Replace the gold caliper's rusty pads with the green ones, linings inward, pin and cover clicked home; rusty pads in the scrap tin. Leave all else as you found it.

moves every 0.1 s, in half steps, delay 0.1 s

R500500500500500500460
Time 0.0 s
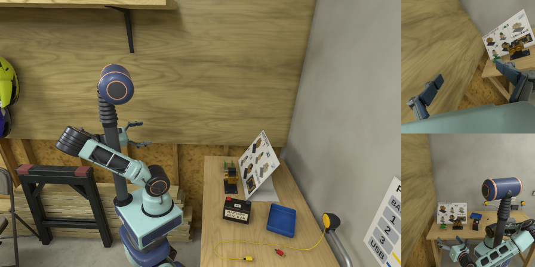C526 R427644542584507554547542422138e388598429

R493490498502498499460
R481472495503496497460
R467450491506494498460
R456430489507494497460
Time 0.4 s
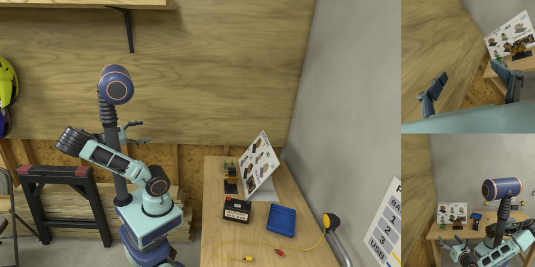C526 R423638541582505556549543424105e390597427

R453414489509494495460
R453404489510496497469
R457398488510496497500e524482488
R458392490512496496500e522484492
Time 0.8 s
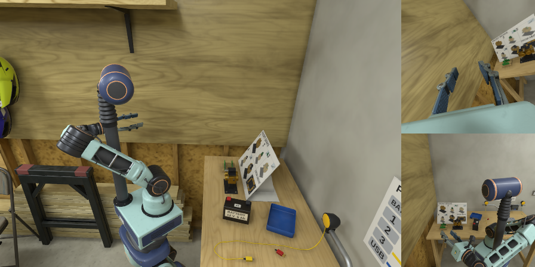C526 R413618539580500560553547429060e396593423

R461392490513496497500e516488495
R463392492513498497500
R466394489510498497500
R467394488510496497500
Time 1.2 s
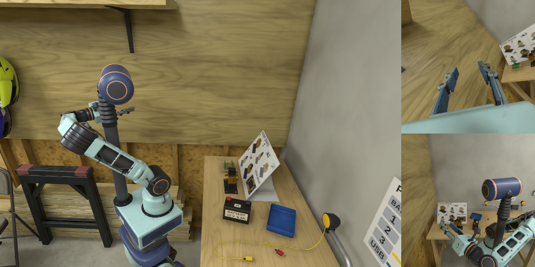C526 R405595537579495561555552434060e399590422

R468392485510496497500
R468390482512496496500
R471392480513494497500
R474392474512494498500e515488503
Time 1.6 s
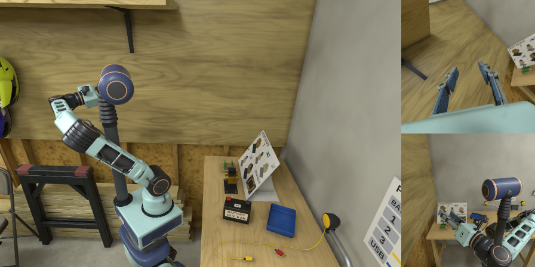C526 R399575534577490563557555439060e401589422

R481390469512494498500
R488394469512494498500
R493394462510492500500
R502394458511494501500
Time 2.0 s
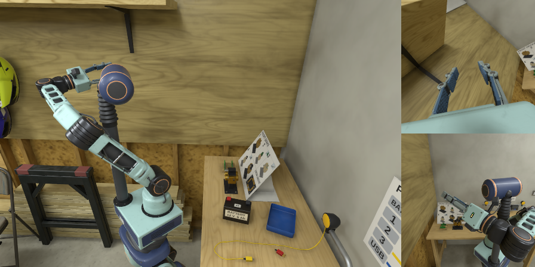C526 R395551527574485566560560447060e404586423

R510398451512494503500
R513402446512494503500
R521408437510494502500
R529414431510496502500
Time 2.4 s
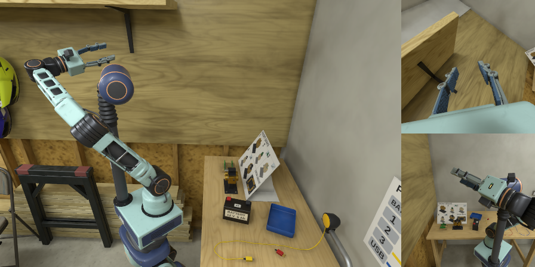C526 R398527515570483569561566455060e411583422

R538424426509498505500
R548438423507500505500
R560454418505502506500
R569470417502506509500
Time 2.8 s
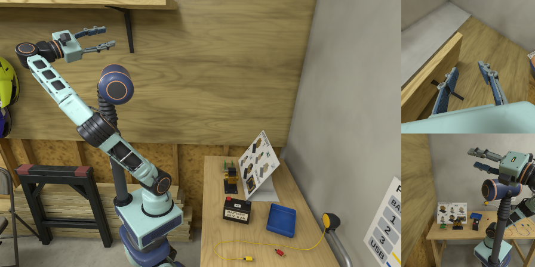C526 R406515501570482569559570459060e417581418

R578482422498508510500
R587492430493508511500
R598498440492510512500
R604504447491512515500
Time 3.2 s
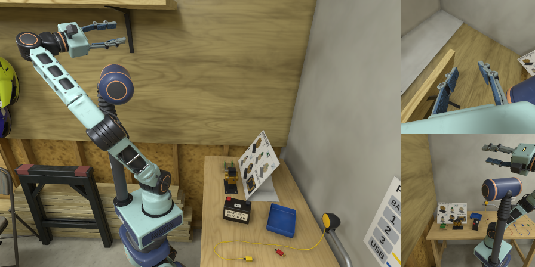C526 R426511483574491566551573453060e430579409

R604510457491512515500
R608514465490510513500
R608518472490510513500e535510470
R609522476490512513500e522514470
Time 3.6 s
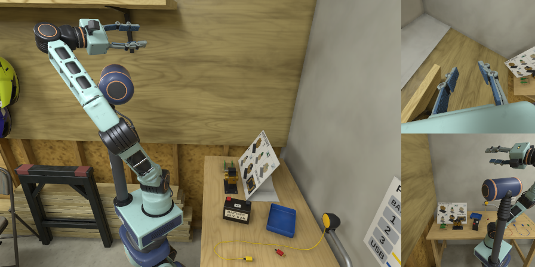C526 R449514475579503562540574445060e441580403

R606530482488512514500e526512474
R608538488486512514500
R607544493486512514500
R602548496487512513500
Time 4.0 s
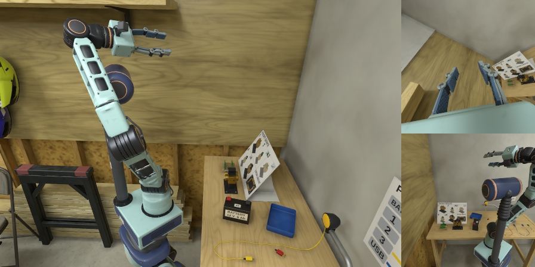C526 R472521472582517554528571436060e448583398

R598552498487514513500
R599554502486514514500
R598558511486514514500
R594562515484516513500
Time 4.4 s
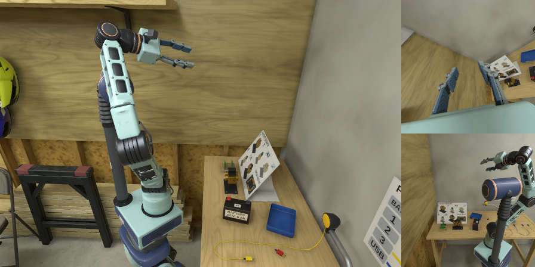C526 R494533473585530544515567427060e454584395

R589566518483516511500
R587568522483518511500
R585570526483518511500
R581570530482520509500e509484524
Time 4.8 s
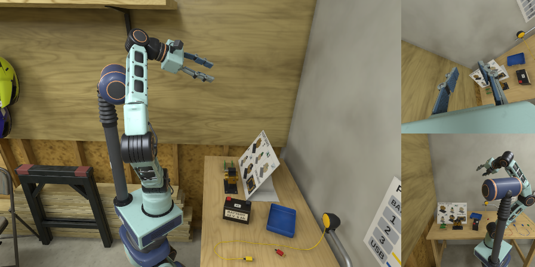C526 R511545476586540531501559419060e456584396

R579572531481520508500
R579576534481522508500
R576576534481522505500
R574576535481524505500
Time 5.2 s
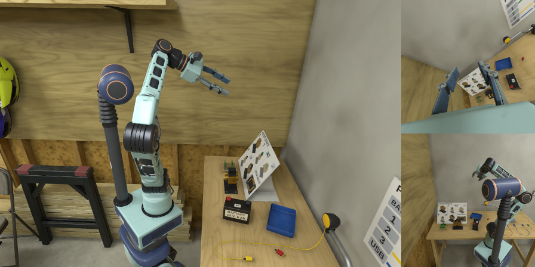C526 R530563484587549508483545412060e456578406

R576576537480526503500
R572576539478526502500
R571576543477526500500
R569576545476528499500
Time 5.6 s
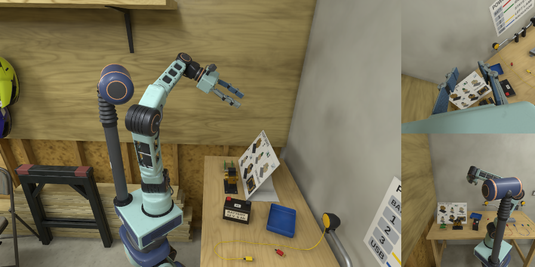C526 R546580492585550483465530411060e456570425

R563574544475526497500
R558568543475524494500
R546558535479518493500
R535550528483512495500
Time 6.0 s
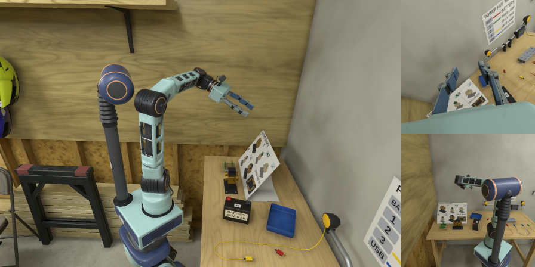C526 R557593499581544461451516414060e457566446

R522532518489508496500
R509512508
R501502502
hold
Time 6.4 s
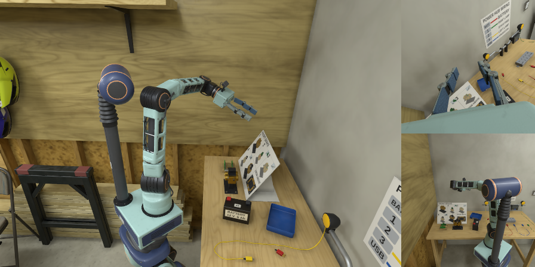C526 R561598502580539454447512416060e459567459

hold
hold
R498504504498500501500
R496508508496498501500
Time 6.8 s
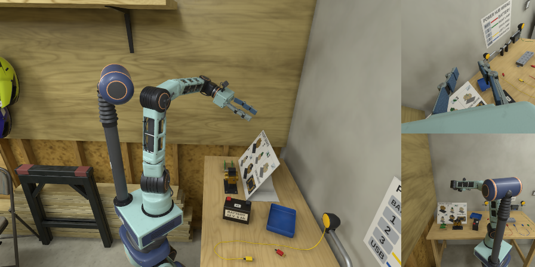C526 R561598502580539455447512416060e459567459

R497514515493498498500
R495518519490498498500
R494526525489498499500
R494534528487496500500
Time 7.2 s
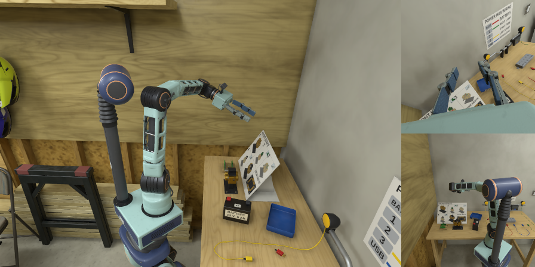C526 R560603507581535454448506415060e459567464

R495542532486494501500e513506528
R495550535483494501500e519508533
R496560534483494501500e522510537
R494568538483492504500e524512537
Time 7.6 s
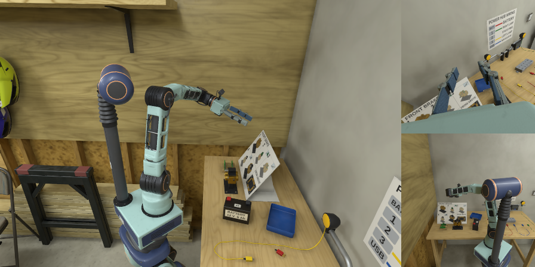C526 R559614514583530453452495412060e462569471

R495576535481492505500e532514536
R493586533482490507500e537516537
R494594531485490510500e543516532
R491594527486488511500e550518527
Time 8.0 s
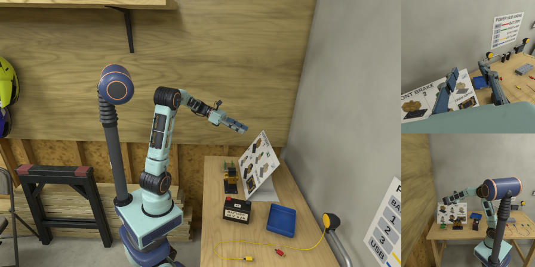C526 R558632521585528455459481411060e470572479

R492598525487488513500e553522522
R489600522491486515500e559524517
R484598518495486517500e563524508
R481588515498488517500e564524500
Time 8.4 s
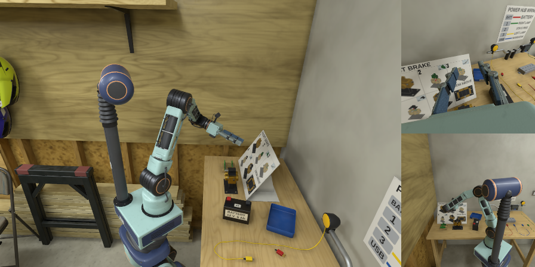C526 R555653526586533461470471409060e483577482

R477582513499488518500e566526493
R477574513505488519500e567526485
R476562512509488518500e564524477
R475550510511490517500e560524470
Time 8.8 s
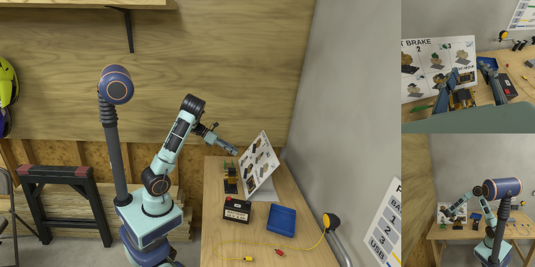C526 R550667528584544469481470406060e494582481

R476538512514490517500e558524467
R479528512517492515500e554524462
R480518511517494512500e550524460
R482508509517494512500e544522459
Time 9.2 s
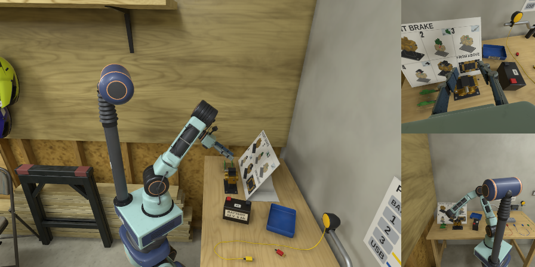C526 R545675531580556480490479403060e506587474

R486500508517494509500e536518458
R491494505518496506500e531518462
R494492505515498506500e527516466
R494490505514498504500e520514471
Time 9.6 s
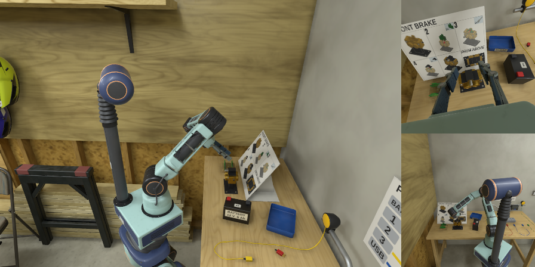C526 R542674533577564492495493400060e516592463

R495490504511500501500e515512477
R497492500508500501500e510508484
R500496500504500502500e507504489
R500498500
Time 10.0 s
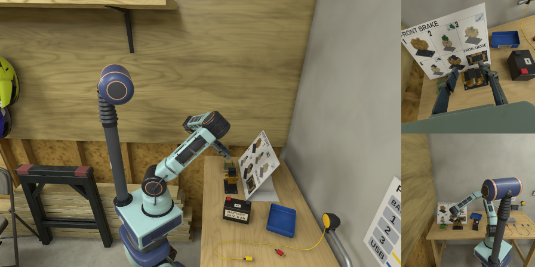C526 R541672533576565497496500400060e518594459

hold
hold
R506516501
R513536500
R521558501
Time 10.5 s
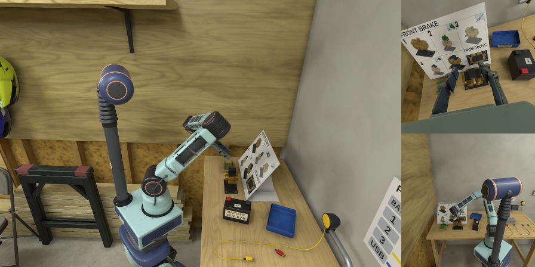C526 R542674533576565496495500400060e519595460

R526568500501498502500e530536509
R524560501e529536507
R517542499
R507524499
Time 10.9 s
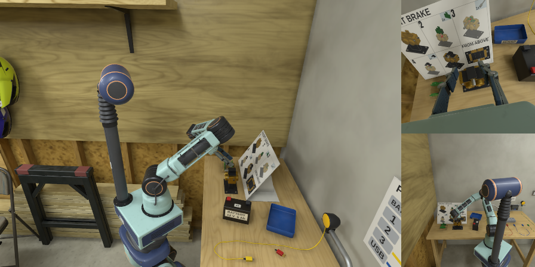C526 R547687533575566497496500400060e525602463

hold
R500500500
hold
hold
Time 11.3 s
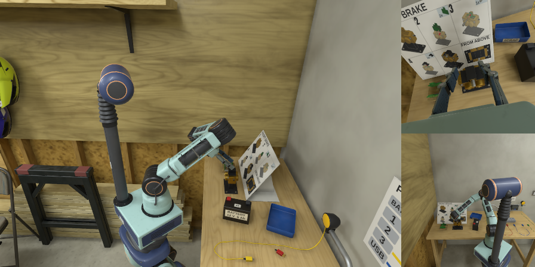C526 R548689533575566497496500400060e525602463

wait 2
R504508499
R509518498500500500486
R509530498
R506534498
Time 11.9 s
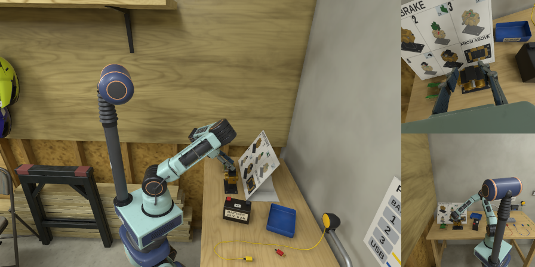C526 R549692533575566497496500400054e525603463

R503530500499500498500
R502524499
R500514500
hold
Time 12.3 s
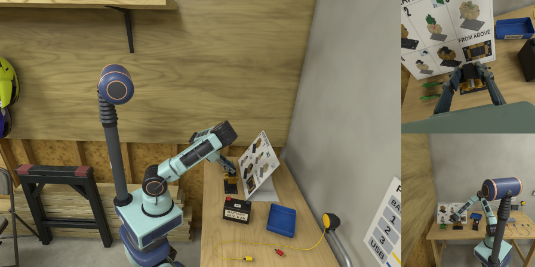C526 R549698533576565497496500400046e527607466

hold
R499500498500500503460
R502500499498500501460
R502500499500500500460
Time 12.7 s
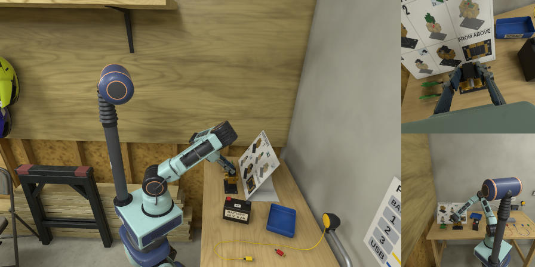C526 R549698532575566497496499400042e527607466

R498500501502500499463
hold
hold
hold
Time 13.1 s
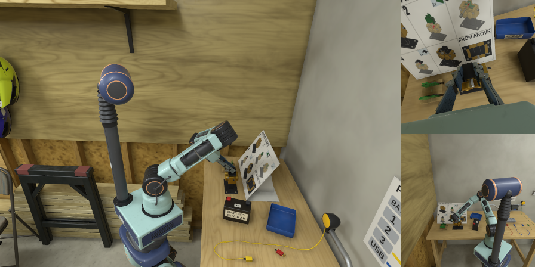C526 R549698533576565497496499400029e527607466

hold
R500484500e500498490
R498468501
R497454503
R492452509
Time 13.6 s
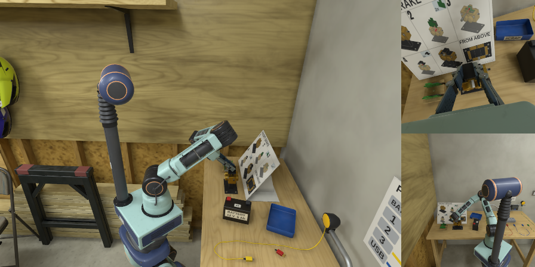C526 R549692533575566497496500400029e526604463

R474466531
R455486556e492506560
R444504573e494522585
R442514578e487528592
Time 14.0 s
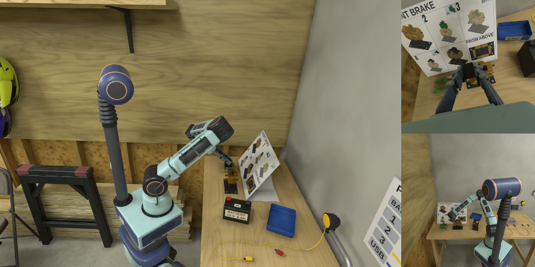C526 R541688543576565497496500400029e523604474

R440530576e484534592
R446548567e486544588
R463572547e493554572
R480590526501498502500e503560554
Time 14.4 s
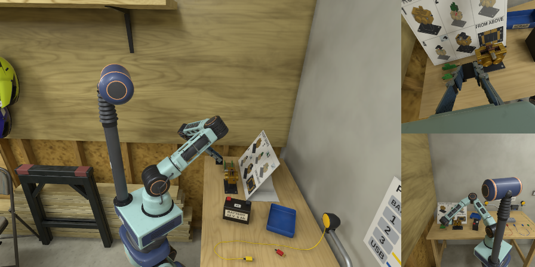C526 R530698557576565496496499400029e520614493

R493602511e508562539
R500600503e509560531
R500584500e508550522
R500566500e503544520
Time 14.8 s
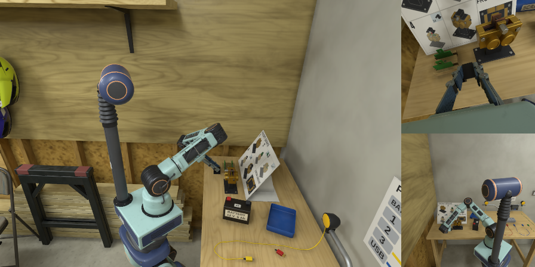C526 R529717558576565497496499400029e522624500

R500548500
R500532500
R499514498
R499504498
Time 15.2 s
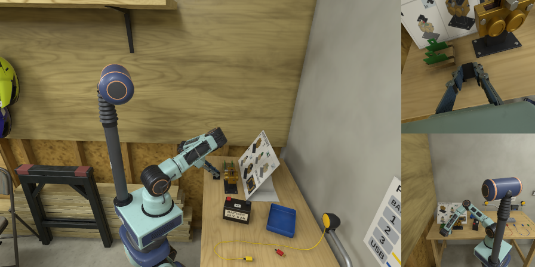C526 R529726558576565497497500400029e522631503

hold
hold
R500502500500502500516
hold
hold
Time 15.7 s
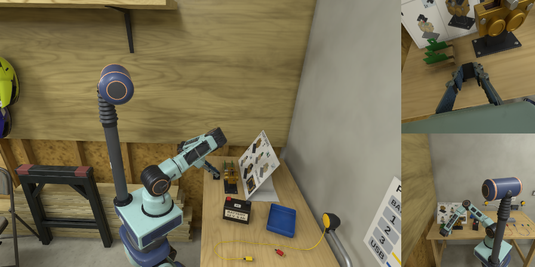C526 R529726559576565497496499400038e522632504

hold
hold
R500500500
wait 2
R500484500
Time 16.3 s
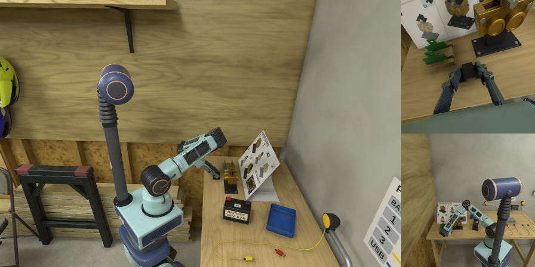C526 R529726558576565497496499400046e522632504

R500462500
R499430498
R499408496500500500489e498440466
R502396486e499434454
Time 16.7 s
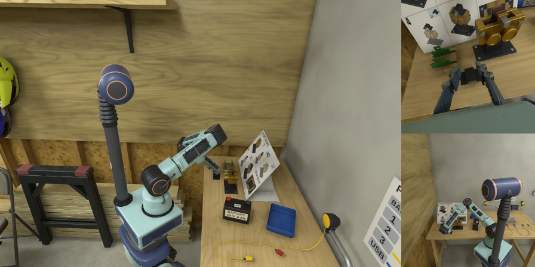C526 R529715558576565497496500400046e522626501

R507402471498500501500e499434444
R510418446e505436429
R514442422
R520468410
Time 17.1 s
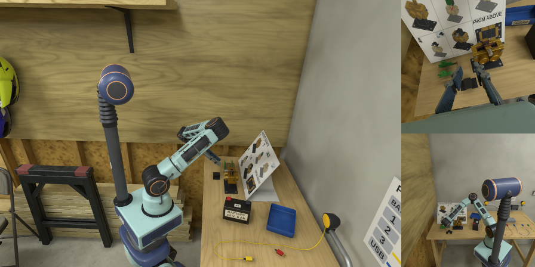C526 R530696550575566497497500400035e522612489

R522490413500502500500e513470420
R527510438
R531522465498502501500
R530526486
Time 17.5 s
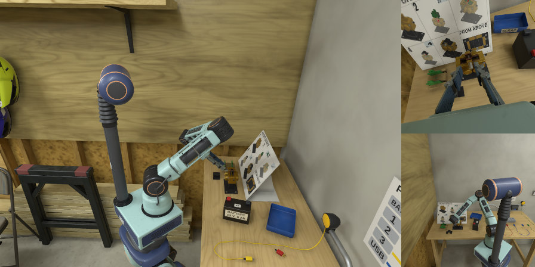C526 R536696533575566497496500400035e525605471

R523522497
R514514499
hold
hold
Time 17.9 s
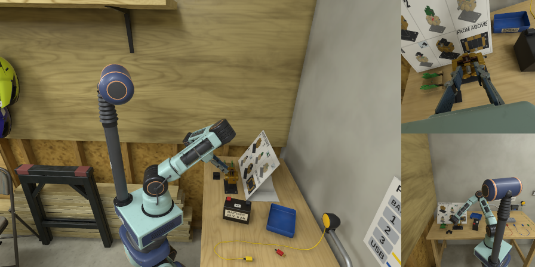C526 R540699533575567497496499400035e526606470

R498500501500500500465
hold
R500500500
hold
hold
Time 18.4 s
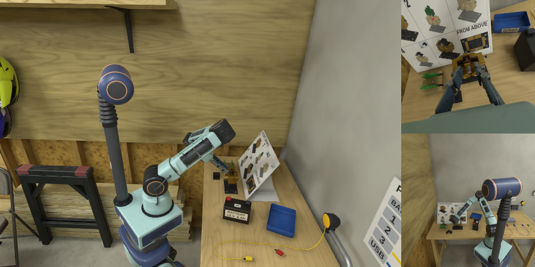C526 R540699533575567496496499400034e526607471

hold
hold
hold
hold
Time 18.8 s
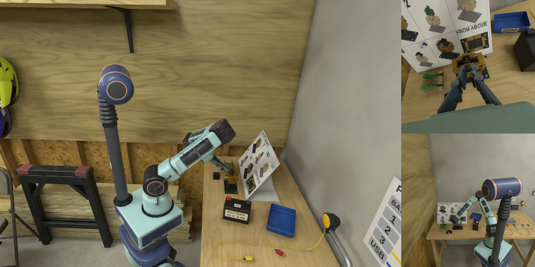C526 R540699533575567496496499400011e526606471

hold
R486500501
R470500501
R447500501
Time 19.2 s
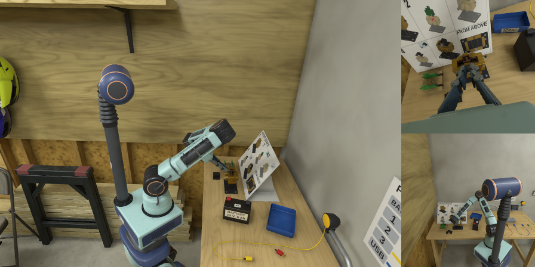C526 R539699533575566496496500400011e526606471

R433500503e492504532
R434500504e492506532
R451500503e491504527
R477500500e496500514
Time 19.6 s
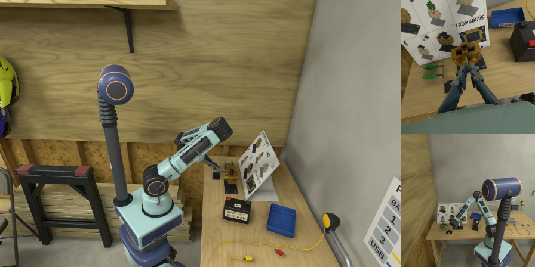C526 R526699533575566497496500400011e523607479

hold
hold
hold
R488508502
R477518503
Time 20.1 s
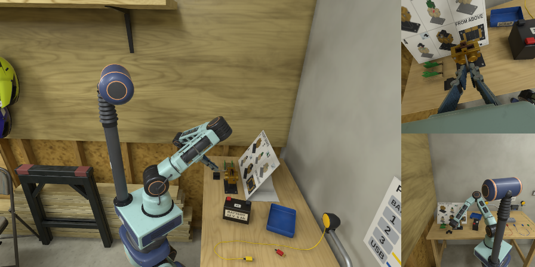C526 R525699533575567497496499400011e523607479

R471544503
R474568500e506548552
R484586500e510562551
R494588502e511562542
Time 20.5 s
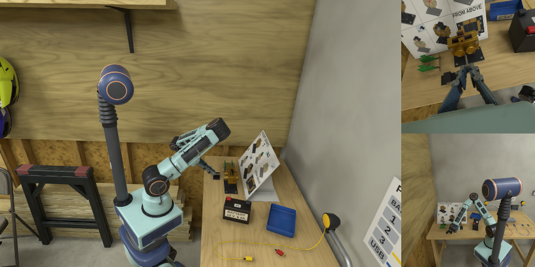C526 R520708534575566496496499400011e523613488

R498576501e509554531
R500556500e508540519
R500540500
R500526500
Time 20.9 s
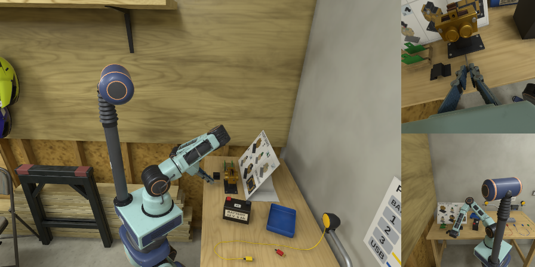C526 R519725534575566496496499400011e525626496

R500512500
hold
hold
R500504500500500500521
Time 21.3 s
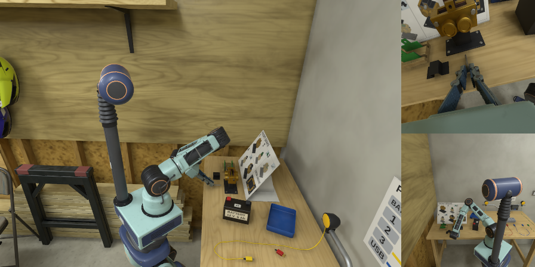C526 R519727534575566497496500400011e525627497

hold
hold
hold
R500502497
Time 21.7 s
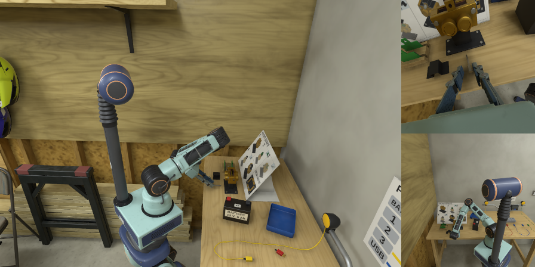C526 R519727534575566497496500400032e525628497

hold
hold
hold
R502484499
R502464499
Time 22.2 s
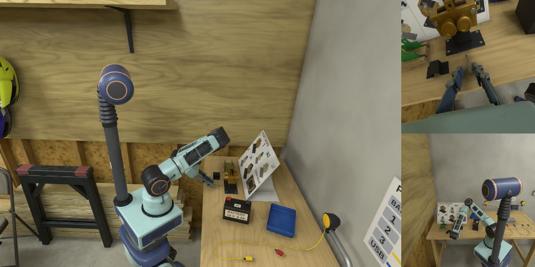C526 R519727534575566497496500400032e525628497

R500432500
R500408500e493434457
R500394500498500501500e489426448
R504394499498500501512e466402445
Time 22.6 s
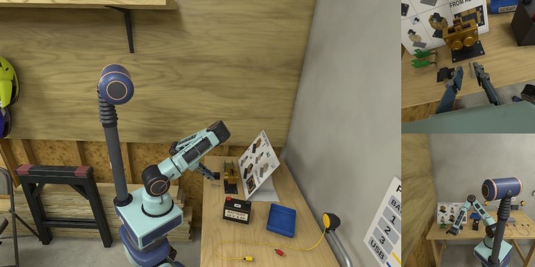C526 R519708534574567497496499400032e523613488

R518396501e460402437
R537404498e474426426
R569432496e496460424
R592460496500500497500e509482434
